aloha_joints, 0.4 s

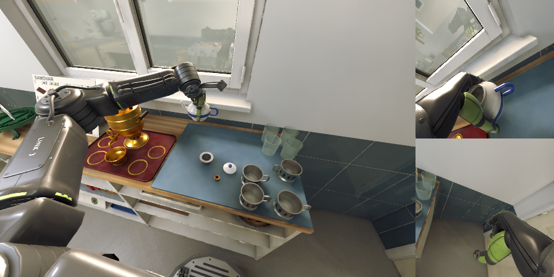R joints 125 93 -84 124 79 -105 52, 341 -442 303, -1 -1 -100, 88 -48 0, 38, tips 15 10 124, 15 84 125, 6 43 74, -10 40 66, -22 39 60. L joints 97 38 -89 90 58 -74 63, 620 183 208, 10 2 -100, -99 -12 -10, 96, tips 14 12 123, 21 -103 125, 4 -101 125, -12 -98 121, -28 -99 105. Torso joints 330. Base. Head 14 43. Camera 102 19 544, 71 18 -68, 25 -97 0
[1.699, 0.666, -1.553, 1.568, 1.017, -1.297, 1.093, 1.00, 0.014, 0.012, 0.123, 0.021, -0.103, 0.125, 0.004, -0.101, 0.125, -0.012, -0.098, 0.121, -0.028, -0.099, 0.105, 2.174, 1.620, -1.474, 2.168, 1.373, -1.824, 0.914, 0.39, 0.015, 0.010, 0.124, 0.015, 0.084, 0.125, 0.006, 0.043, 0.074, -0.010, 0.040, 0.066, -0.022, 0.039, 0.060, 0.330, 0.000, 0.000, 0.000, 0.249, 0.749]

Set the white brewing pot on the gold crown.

[1.788, 0.890, -1.490, 1.585, 1.159, -1.316, 0.844, 0.87, 0.017, -0.019, 0.127, 0.019, -0.089, 0.128, 0.004, -0.092, 0.125, -0.013, -0.096, 0.122, -0.028, -0.099, 0.105, 2.174, 1.620, -1.474, 2.166, 1.373, -1.825, 0.913, 0.40, 0.015, 0.011, 0.124, 0.015, 0.083, 0.125, 0.006, 0.043, 0.075, -0.010, 0.040, 0.066, -0.021, 0.039, 0.060, 0.330, 0.000, 0.000, 0.000, 0.248, 0.749]
